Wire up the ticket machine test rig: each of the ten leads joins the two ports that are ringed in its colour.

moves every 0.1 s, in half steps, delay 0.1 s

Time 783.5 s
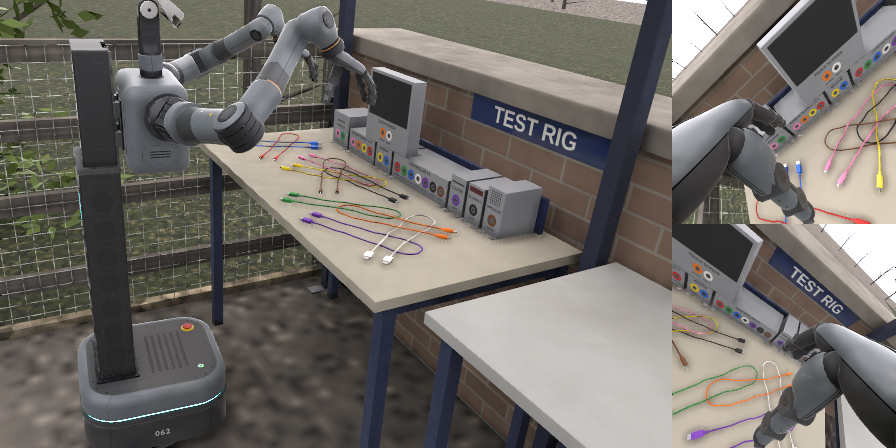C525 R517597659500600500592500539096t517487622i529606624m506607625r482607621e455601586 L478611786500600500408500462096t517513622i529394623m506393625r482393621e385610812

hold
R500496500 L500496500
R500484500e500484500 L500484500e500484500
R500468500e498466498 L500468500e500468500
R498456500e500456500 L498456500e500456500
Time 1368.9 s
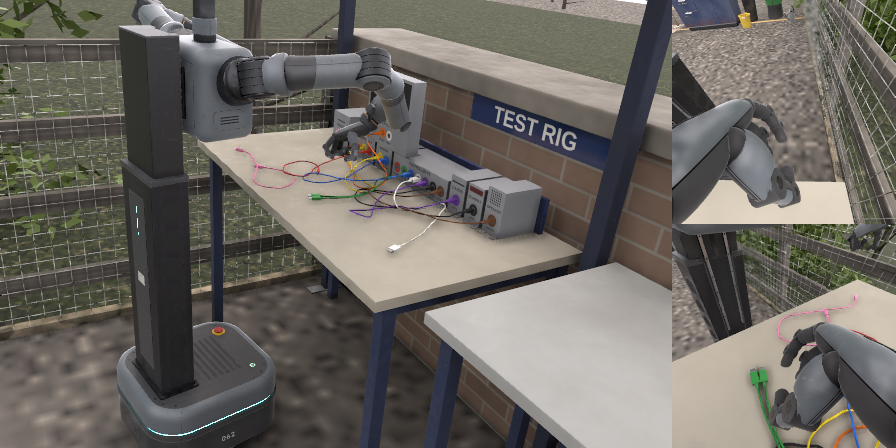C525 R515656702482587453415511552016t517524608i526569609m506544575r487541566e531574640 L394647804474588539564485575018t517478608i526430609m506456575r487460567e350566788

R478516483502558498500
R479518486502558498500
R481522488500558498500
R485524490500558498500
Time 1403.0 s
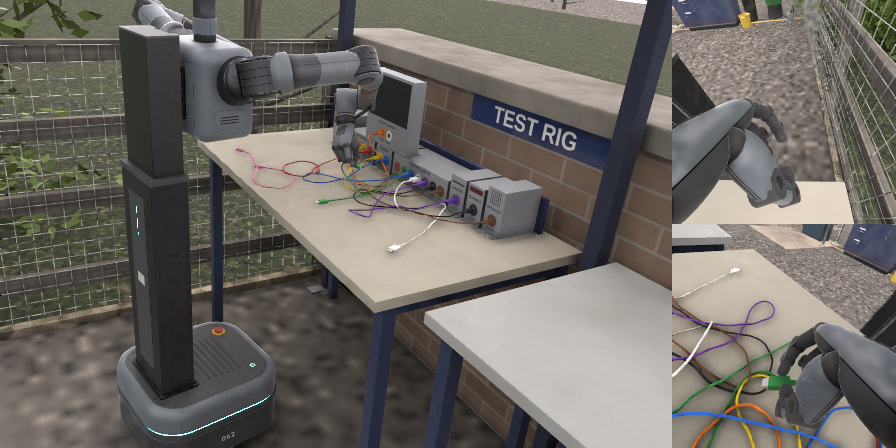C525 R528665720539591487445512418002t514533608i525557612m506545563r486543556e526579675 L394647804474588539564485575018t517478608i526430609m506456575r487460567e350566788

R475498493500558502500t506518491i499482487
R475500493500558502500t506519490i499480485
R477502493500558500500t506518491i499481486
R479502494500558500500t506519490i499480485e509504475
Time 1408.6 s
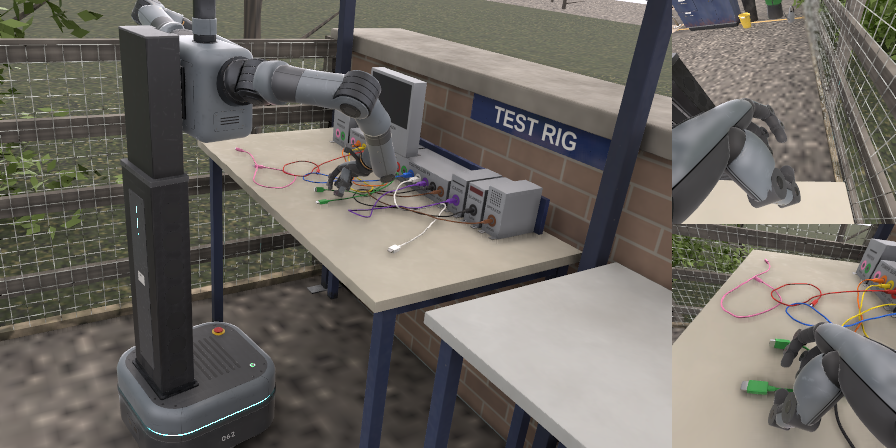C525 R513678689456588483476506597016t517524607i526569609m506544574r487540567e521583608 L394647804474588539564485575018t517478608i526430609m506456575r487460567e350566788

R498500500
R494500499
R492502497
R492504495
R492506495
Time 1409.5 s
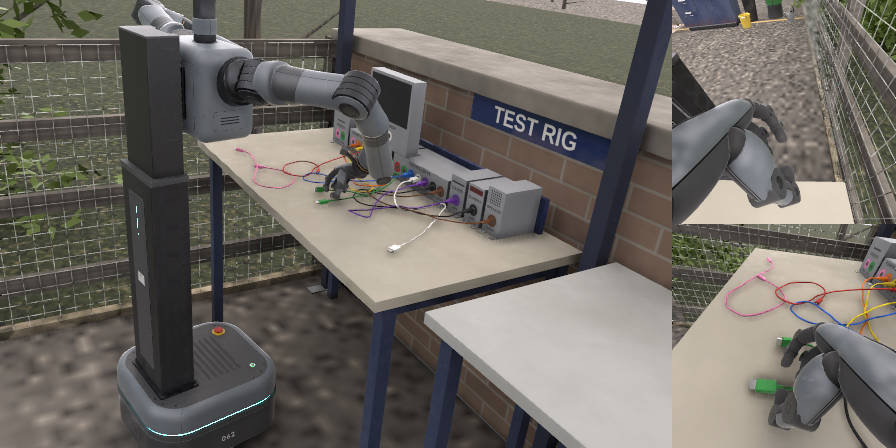C525 R510679687456588483477506597016t517524607i526569609m506544574r487540567e520583607 L394647804474588539564485575018t517478608i526430609m506456575r487460567e350566788

R492508497
R494508497
R496508498
R496508498
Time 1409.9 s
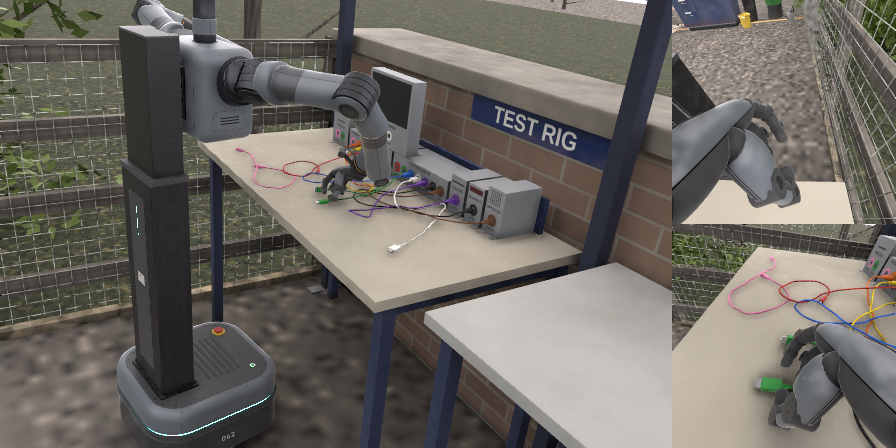C525 R508681687456588483476506597016t517524607i526569609m506544574r487540567e521584607 L394647804474588539564485575018t517478608i526430609m506456575r487460567e350566788

R496510498
R496510498
R498510500
R500508500
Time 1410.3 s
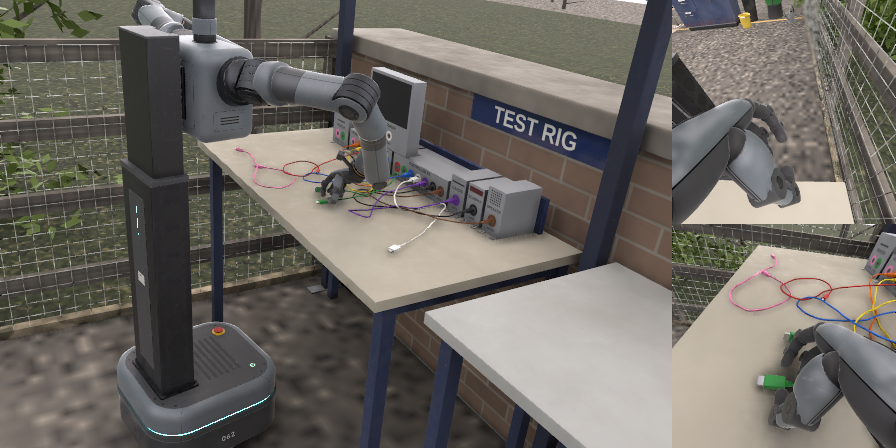C525 R508683686456588483476506597016t517524607i526569609m506544574r487540567e521585607 L394647804474588539564485575018t517478608i526430609m506456575r487460567e350566788

R500508500
R500508500
R500508500
R500506500
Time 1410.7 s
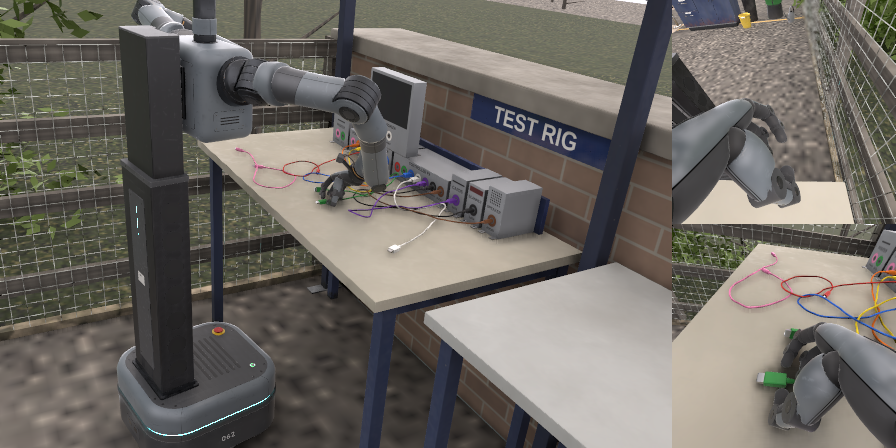C525 R508685686456588483476506597016t517524607i526569609m506544574r487540567e521586608 L394647804474588539564485575018t517478608i526430609m506456575r487460567e350566788

R500500500
hold
hold
hold
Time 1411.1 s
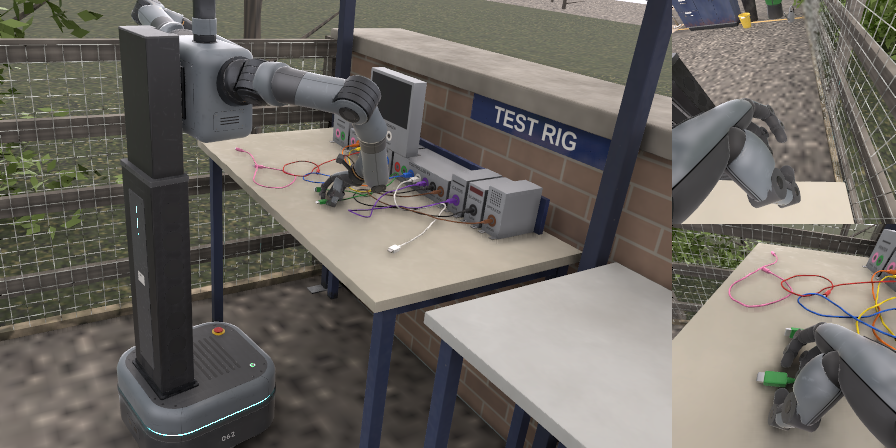C525 R508685686456588483476506597016t517524607i526569609m506544574r487540567e521586608 L394647804474588539564485575018t517478608i526430609m506456575r487460567e350566788

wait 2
Rt500501500i500499500
R500502500t500505500i500495500
R500504500
R500506500i500495500
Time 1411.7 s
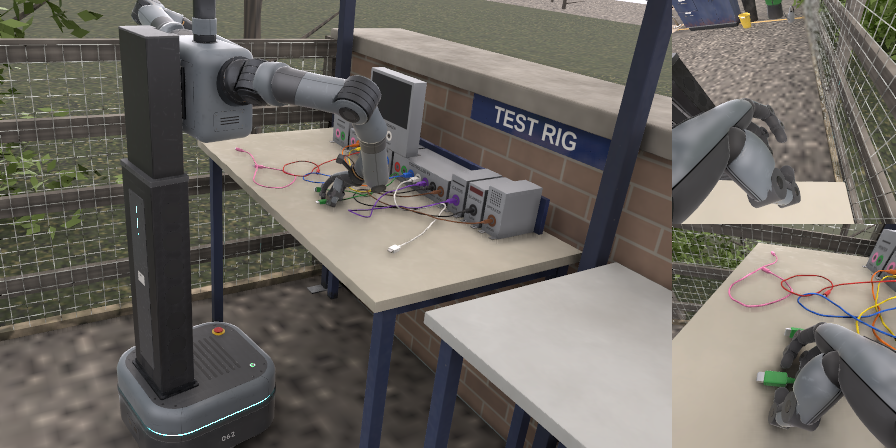C525 R508685686456588483476506597013t518526607i526566609m506544574r487540567e521586608 L394647804474588539564485575018t517478608i526430609m506456575r487460567e350566788

Ri499495500
R500506500i499495500
Rt499502501i500495500
Rt499503501i500495500
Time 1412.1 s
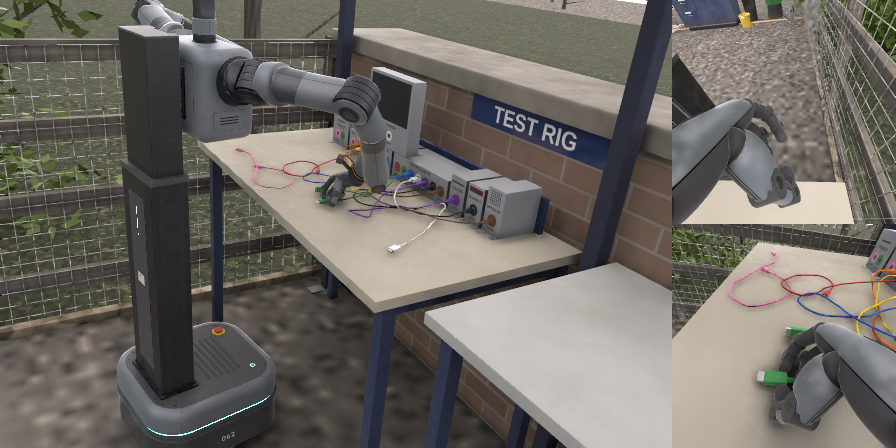C525 R508685686456588483476507597008t518528607i525560609m506544574r487540567e521586608 L394647804475588539564485575018t517478608i526430609m506456575r487460567e350566788

Rt499504501i500495500
Rt499503500i500496498
R500498500t500512496i499489493m500500498r500500497
R498490500t502519492i499482488m500500497
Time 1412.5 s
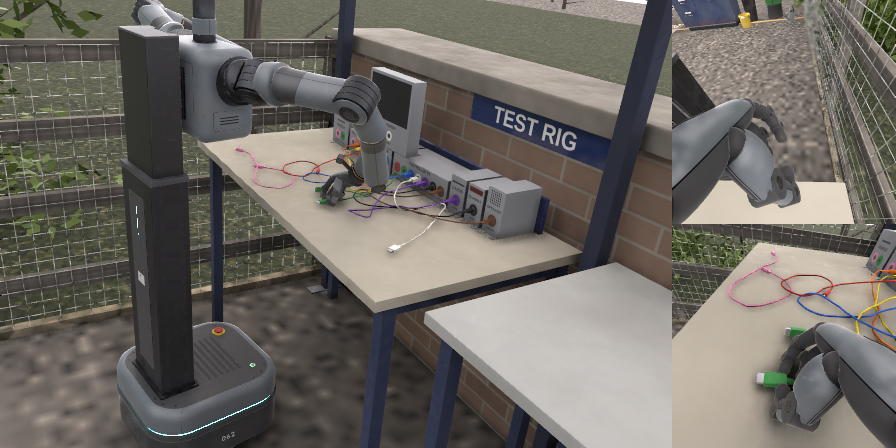C525 R508685686456588483476507597005t518530607i525557609m506544574r487540566e521586608 L394647804474588539564485575018t517478608i526430609m506456575r487460567e350566788

R498480500t502520491m500500497r500500497
R500474500t502516493i499485491m500500497r500500497
R500476500t502511496i499489494m500500497r500500497
R500478500t502510496i499490494m500500497r500500497
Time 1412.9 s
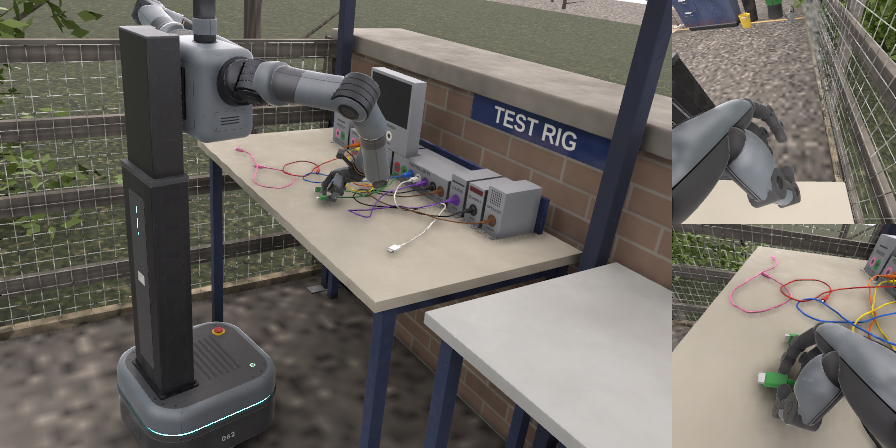C525 R508680686456588483476507597004t516531608i525557610m506544570r487540562e520583606 L394647804474588539564485575018t517478608i526430609m506456575r487460567e350566788

R500482500m500500497r500500497
R500488500m500500497
Rm500500497r500501497
hold
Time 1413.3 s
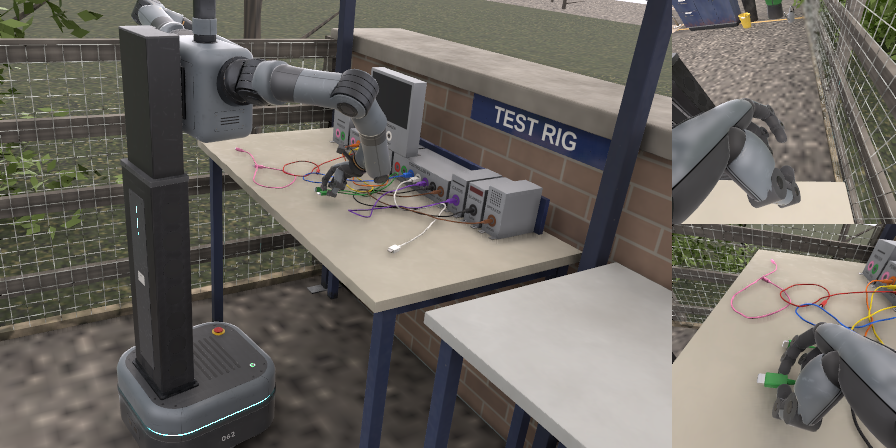C525 R508678686456588483476506597004t516530608i525557610m506544566r487540559e519582605 L394647804474588539564485575018t517478608i526430609m506456575r487460567e350566788

Rm500500497
Rm500501498r500501499
R498500498
R493498493500496500500
R488496485498488498500
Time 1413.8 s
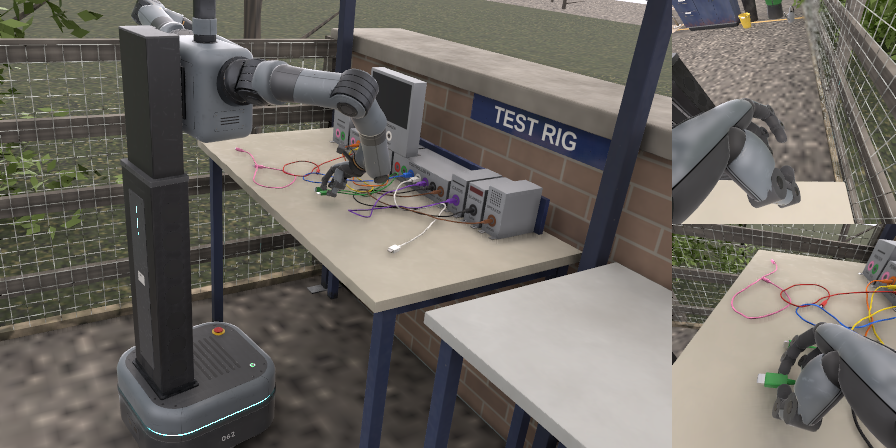C525 R507678685456588483475506597004t516530608i525557610m506545563r487542557e519582605 L394647804474588539564485575018t517478608i526430609m506456575r487460567e350566788

R479494476494478495500
R471492467490472495500
R468492460492468497500t503511495i499489493r500501500
R469492452496464500500t503513494i499487492
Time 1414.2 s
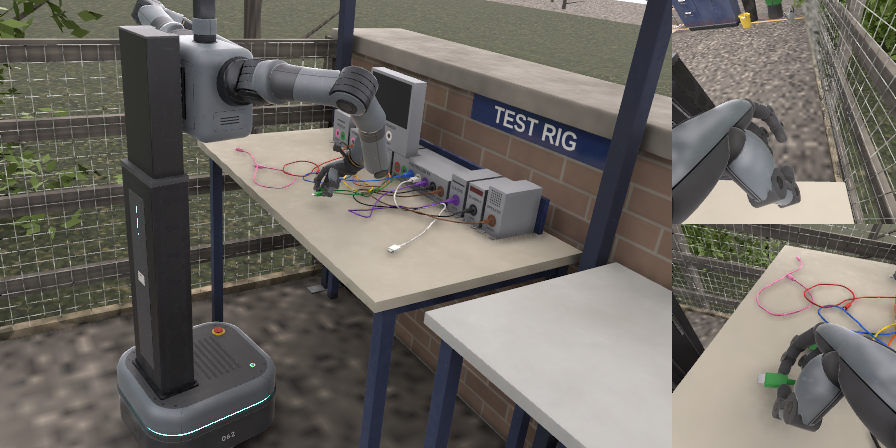C525 R503676679463588472459512591004t516530608i525557610m506545563r487542557e519580605 L394647804474588539564485575018t517478608i526430609m506456575r487460567e350566788

R473492449500462500500t503515493i499485491
R480492447500460500500t504517492i499484489
R484492448500458500500t504519490i499482487
R489492451500458500500t504521489i498480486
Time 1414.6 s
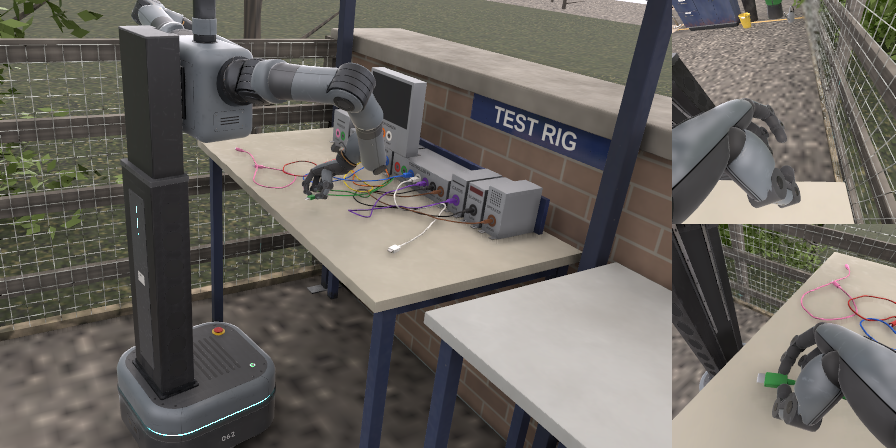C525 R497674666475588461432512572004t516531608i525557610m506545563r486543557e517578602 L394647804474588539564485575018t517478608i526430609m506456575r487460567e350566788

R493494457498464500500
R496496463498470500500
R497496474500476500500t504519490i498482487
R498498484500484500500t504515493i499485490m500500499r500500499
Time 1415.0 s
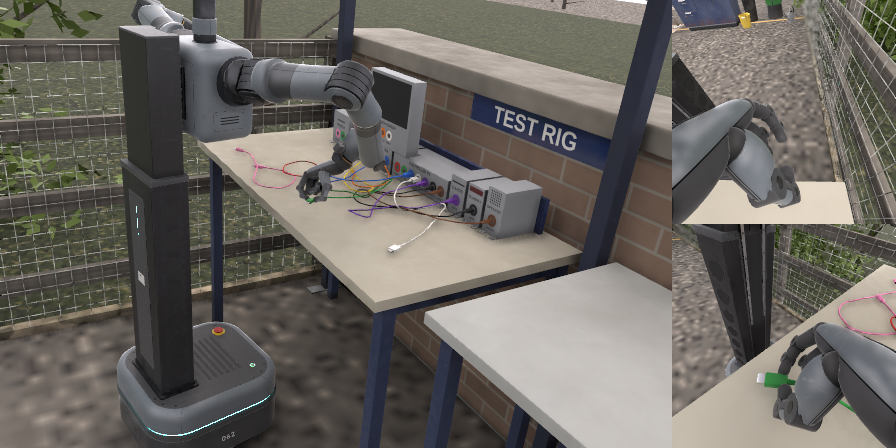C525 R496673658485588456417513554004t515531608i525557610m506545563r486543557e516577602 L394647804474588539564485575018t517478608i526430609m506456575r487460567e350566788

R499500492498492502500t503511495i499489493r500501499
Rt503510495i499490493
R500500500500500500500
Rt503510496r500499500
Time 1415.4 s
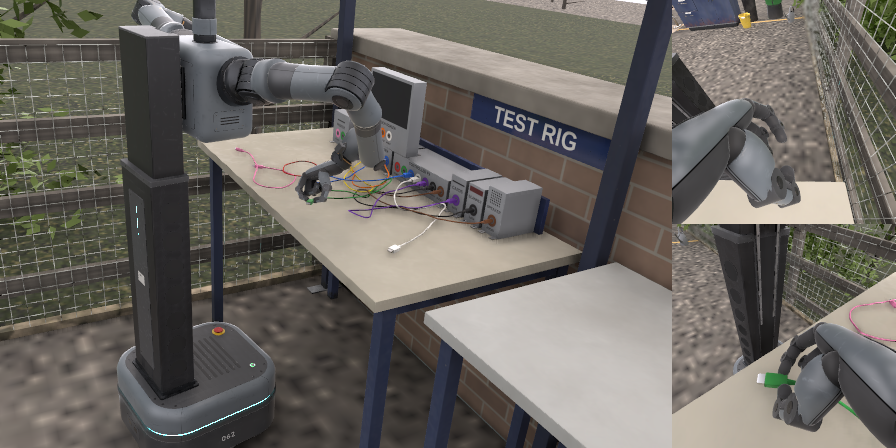C525 R496673657486588455415512551004t516530608i525557610m506545562r486544556e516577602 L394647804474588539564485575018t517478608i526430609m506456575r487460567e350566788

hold
R500498500500498500500
R502496500500490500500
R506494499500480500500
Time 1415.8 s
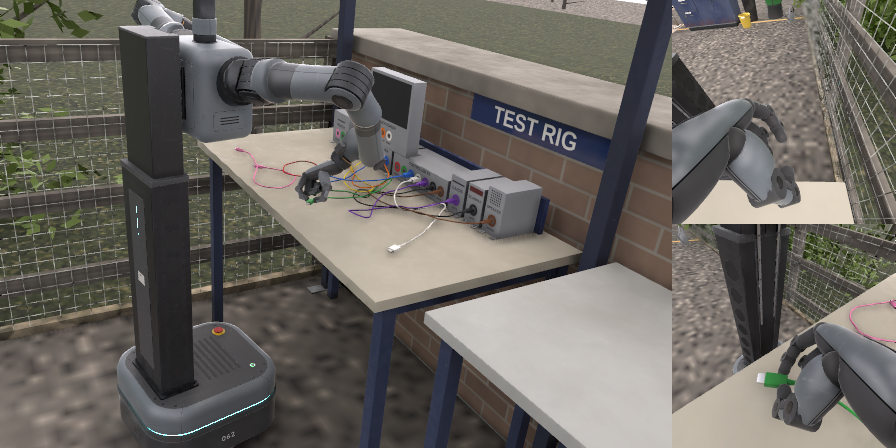C525 R497673657488588455413513548004t516530608i525556610m506545562r486543556e516577602 L394647804474588539564485575018t517478608i526430609m506456575r487460567e350566788

R512490497500466500500
R516486498500454500500
R518484498500448500500e522498535
R520484498502444498500
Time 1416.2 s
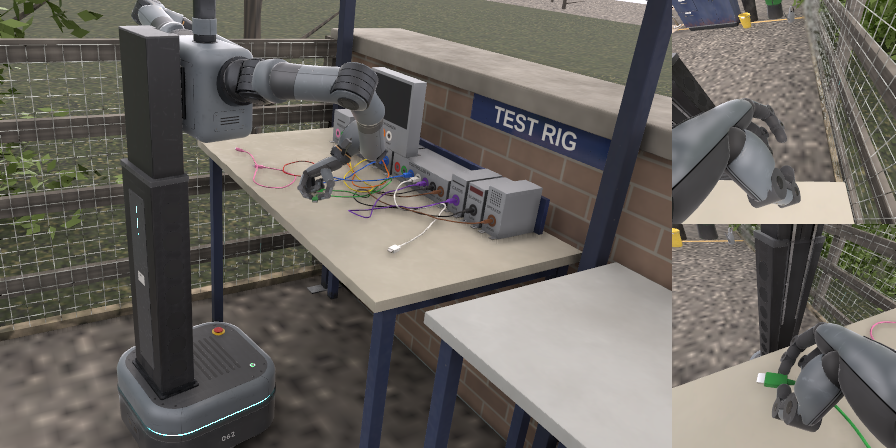C525 R500670656502588453402512518004t516530608i525556609m506545562r486543556e520577607 L394647804474588539564485575018t517478608i526430609m506456575r487460567e350566788

R520484500500444498500
R520486502500444500500t502513495i499488493m500500501r500500501
R524488505500444500500t503515493i499487491
R527490509500442500500t502510496i499490494
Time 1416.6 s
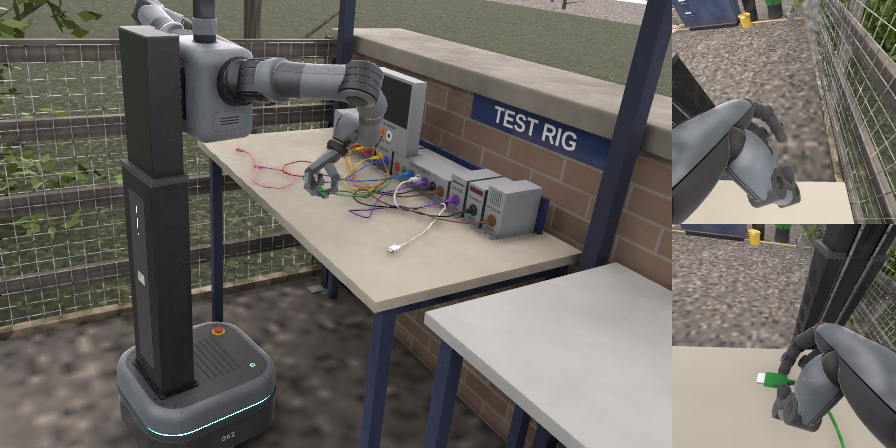C525 R506667657522589460404513475004t516530608i525557610m506545563r486543556e524578614 L394647804474588539564485575018t517478608i526430609m506456575r487460567e350566788

R527492515500444500500
R528494519498444498500
R530494523498444498500
R529494529500444500500t502511495i499489493
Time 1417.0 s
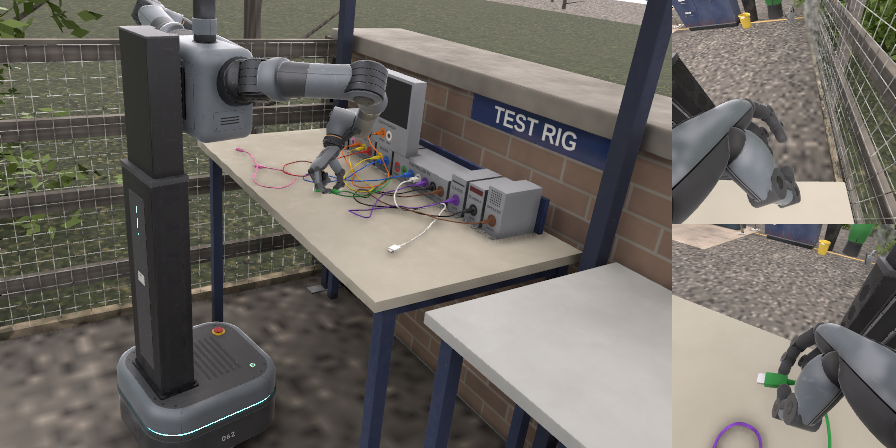C525 R512666660536588471420513441004t516530608i525556610m506545563r486543557e527578620 L394647804474588539564485575018t517478608i526430609m506456575r487460567e350566788

R530494536500444500500t502510496i499490494e514490540
R532494540500446500500
R535496548500448500500
R536498554500448500500
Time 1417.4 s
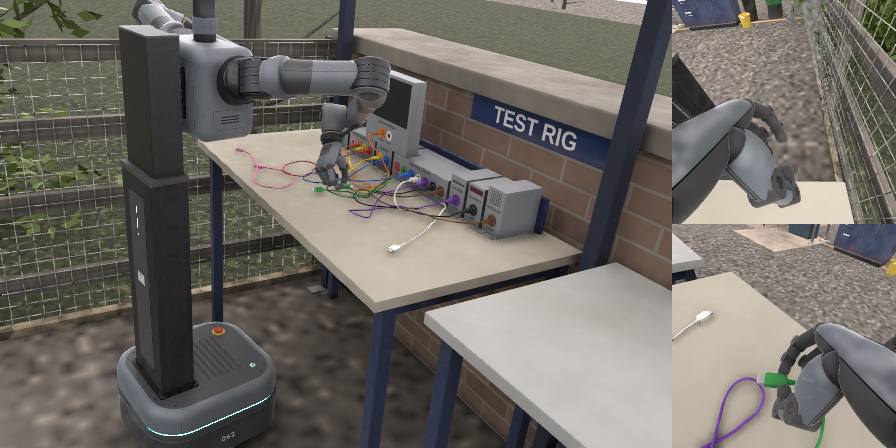C525 R521665671545589490456513411004t516530608i525556610m506545563r486543557e530577631 L394647804474588539564485575018t517478608i526430609m506456575r487460567e350566788

R535498562500450498500
R535498568498452498500
R534500572496454498500
R536500576496458496500
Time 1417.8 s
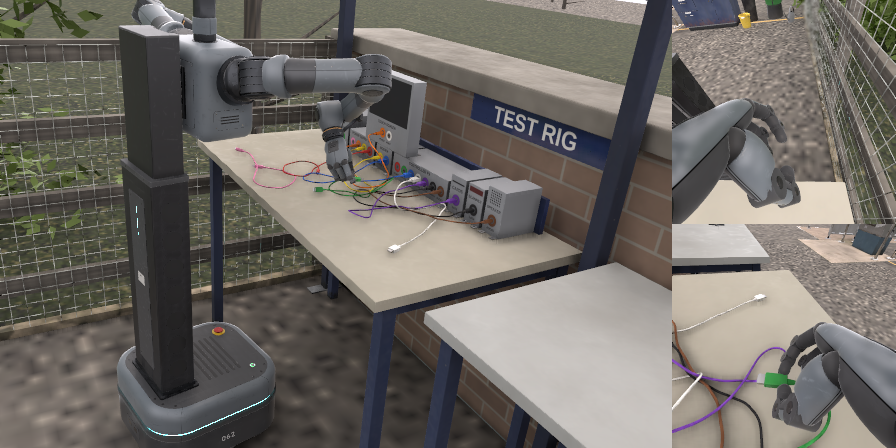C525 R528664684547588504487511402004t516530608i525557610m506545563r486543557e531577639 L394647804474588539564485575018t517478608i526430609m506456575r487460567e350566788

R536500578496464496500t502512495i499488493
R537500581496468496500t503515493i499487491
R539498585496478496500t503517492i499485489
R541500585496486496500t504519491i499483488
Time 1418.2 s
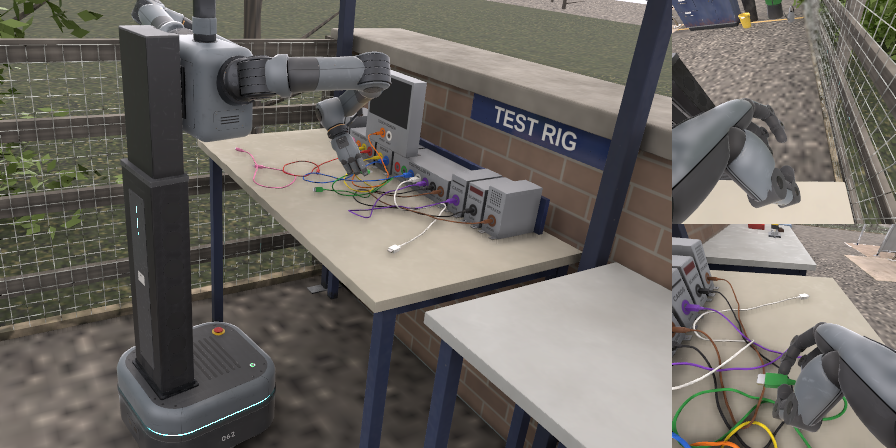C525 R537664705547587513515507401004t516530608i525557610m506545563r486543557e531578655 L394647804474588539564485575018t517478608i526430609m506456575r487460567e350566788

R543506583496494498500t504520489i498481486e488510571
R545512581496500498500t505521489
R550520578t505523488i498479485
R553528568
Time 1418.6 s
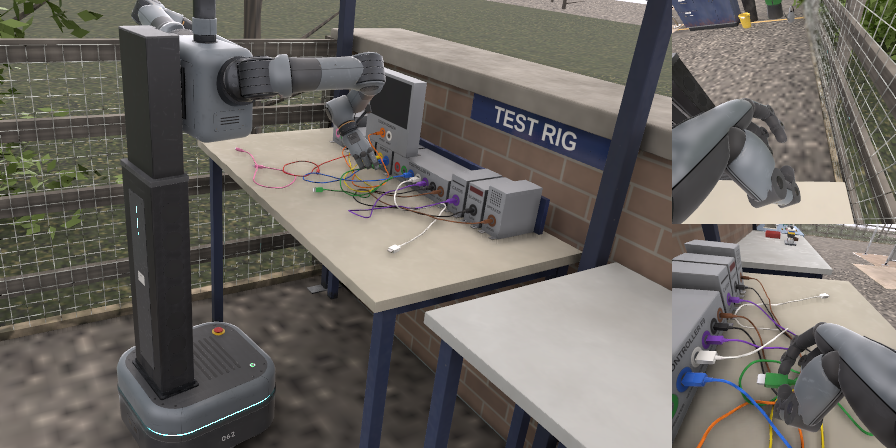C525 R546666721548587512517504402004t515531608i525557610m506545563r486543557e529580667 L394647804474588539564485575018t517478608i526430609m506456575r487460567e350566788

R550532554500500500500
R544532539
R534528524
R523520513
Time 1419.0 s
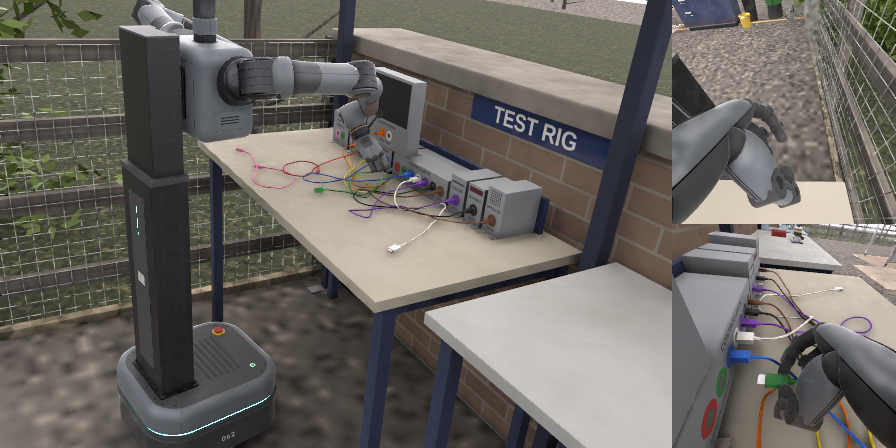C525 R557674733548587511517503401004t515531608i525556610m506545563r486543557e524589679 L394647804474588539564485575018t517478608i526430609m506456575r487460567e350566788

R511510505t506521489i499480485
Rt505517492i499483489m500500499r500501499
Rt504513495i499487493
Rt504512495i499488493
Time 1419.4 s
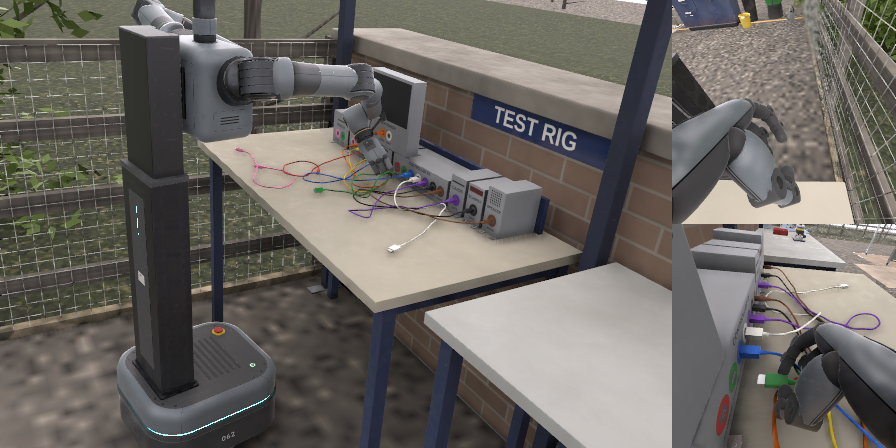C525 R558675733548587511517503402004t515531608i525556610m506545563r486544556e524590680 L394647804474588539564485575018t517478608i526430609m506456575r487460567e350566788

hold
Rr500499500
R502500500
R508500503500500498500t503511496i499489494m500500501
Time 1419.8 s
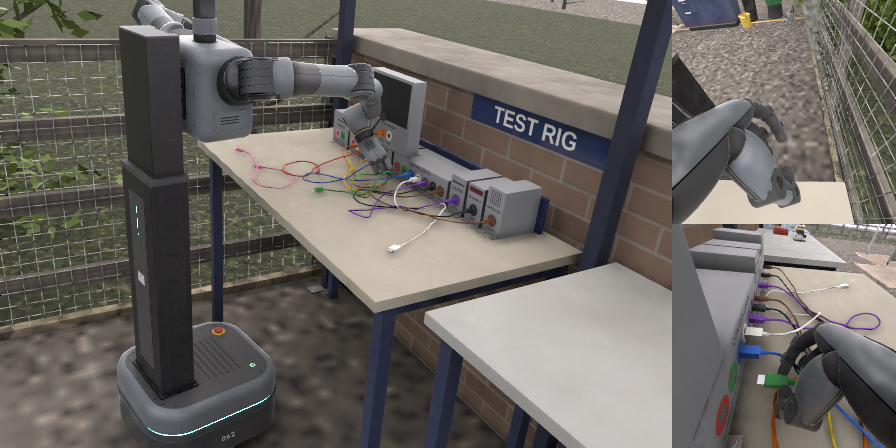C525 R559675733548587511517504402004t515530608i525556610m506545562r486543556e524590680 L394647804474588539564485575018t517478608i526430609m506456575r487460567e350566788

R515500508502502496500t503510496i499490494
R517500508
R517500508500502498500t502509497i499491495
R515500506500502498500
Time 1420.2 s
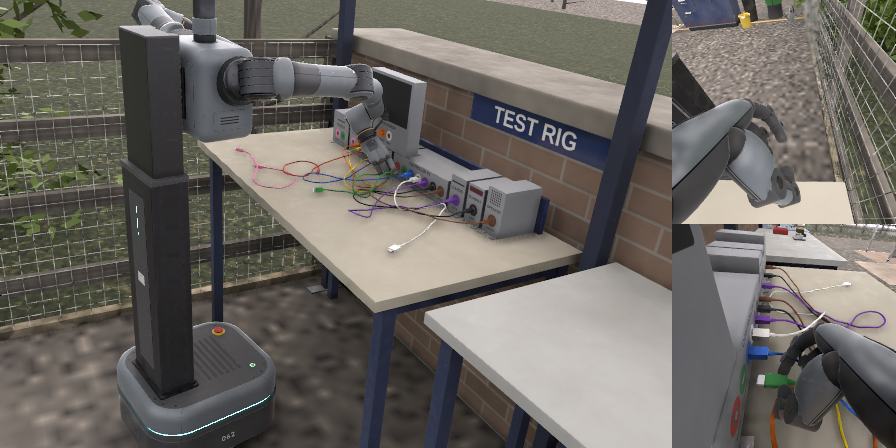C525 R562675735550586511516504401004t516530608i525556610m506545563r486543556e523591682 L394647804474588539564485575018t517478608i526430609m506456575r487460567e350566788

R511500505
R510502505t503509497
R510504503
R510504501
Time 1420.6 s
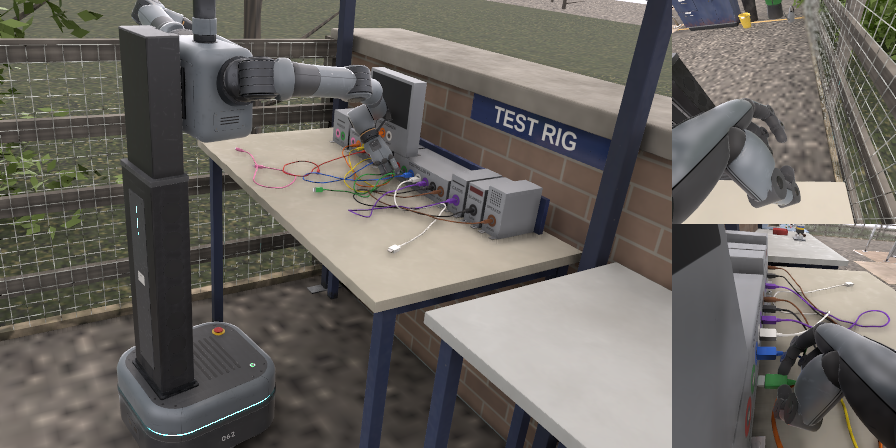C525 R565675736550586511515504401004t515530608i525556610m506545563r486543556e522592683 L394647804474588539564485575018t517478608i526430609m506456575r487460567e350566788

R506504501i499492495
R504502500
R504500500i499491495
R504498502t503510496i499490494
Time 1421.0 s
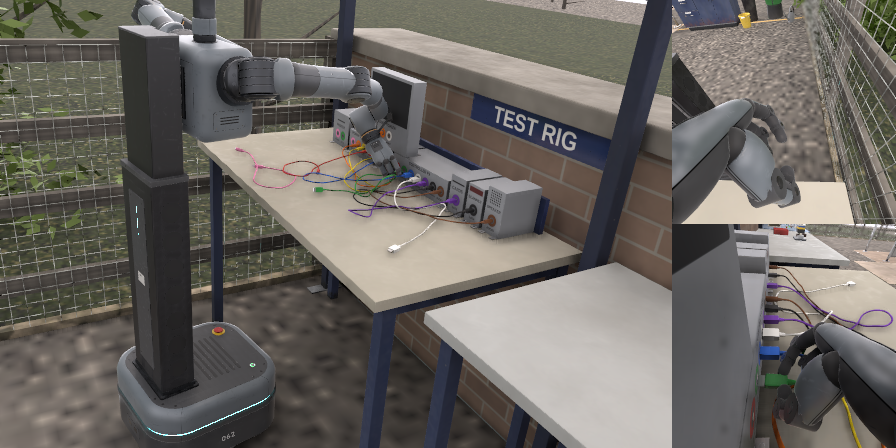C525 R565676736550586511515504401004t515530608i525556610m506545563r486543556e522593683 L394647804474588539564485575018t517478608i526430609m506456575r487460567e350566788

R502494504t503512495i499489493
R501492506t503513495i499488493
R501492506t504514494i499487492
R502494502504500500500t503513495
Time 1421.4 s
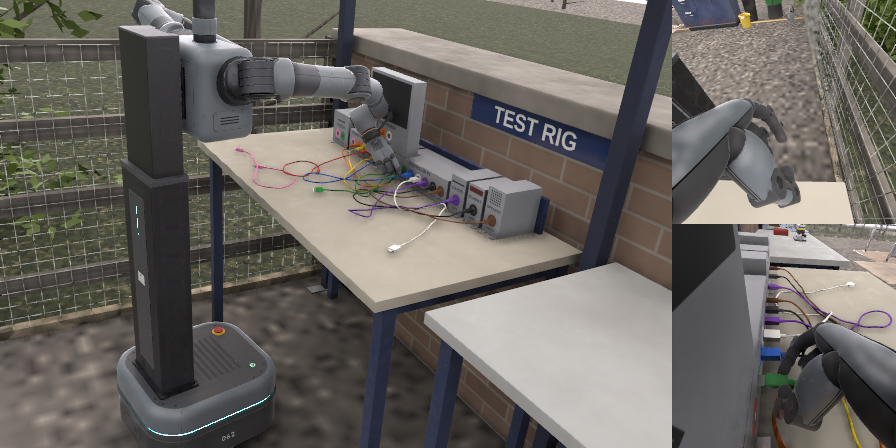C525 R565675737550586511515504401004t515531608i525556610m506545563r486543556e522592683 L394647804474588539564485575018t517478608i526430609m506456575r487460567e350566788

R502498500508500503500t503514494
R504502500510500505500t504515493i499485490
R504504500
R504506500498500498500i499485491
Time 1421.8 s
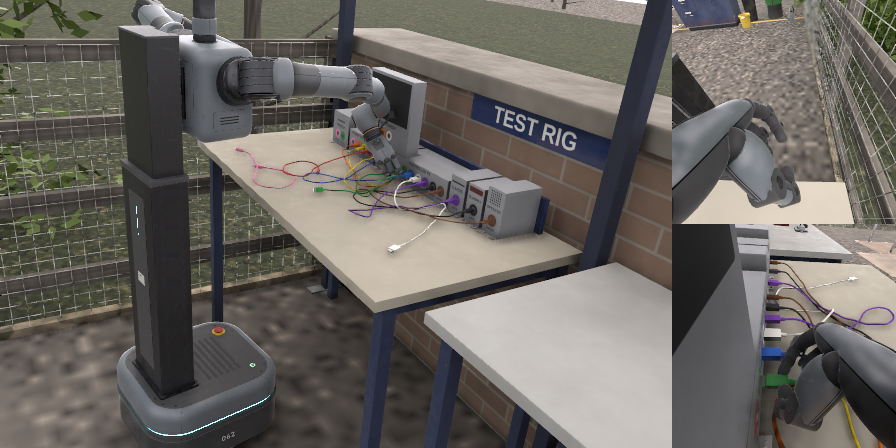C525 R566675737548586516515510402004t515531608i525556610m506545563r486543556e523591681 L394647804474588539564485575018t517478608i526430609m506456575r487460567e350566788

R504508502490500495500
R504506504485500492500
R504502504487500493500
R504498502498500500500
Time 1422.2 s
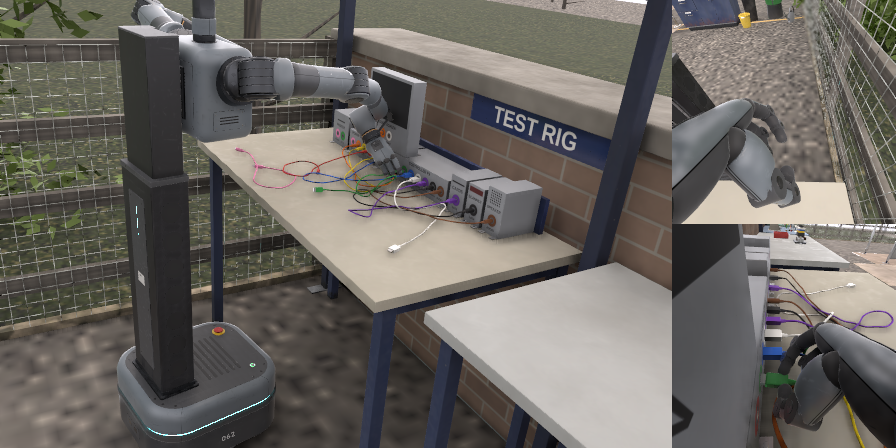C525 R566675737553585509515501401003t516531608i525557611m506545563r486543556e520593686 L394647804475588539564485575018t517478608i526430609m506456575r487460567e350566788

R506498503508500505500
hold
hold
hold
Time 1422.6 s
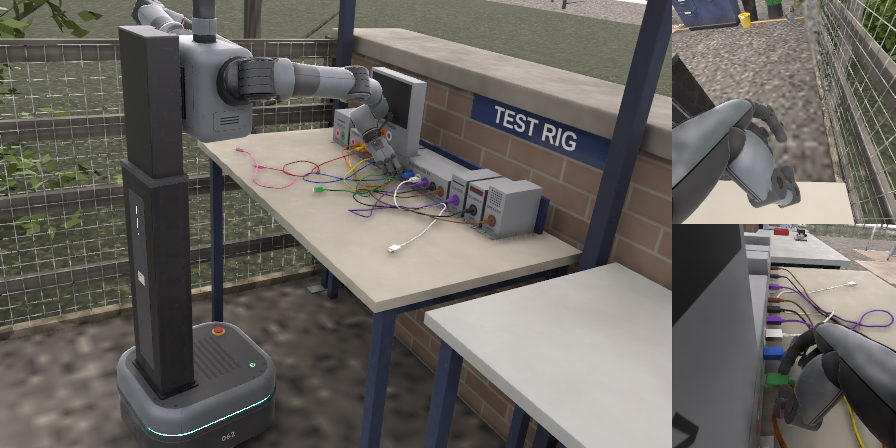C525 R566675737551585512515504401003t515531608i525557611m506545563r486543556e521593684 L394647804474588539564485575018t517478608i526430609m506456575r487460567e350566788

hold
R504500500
hold
hold
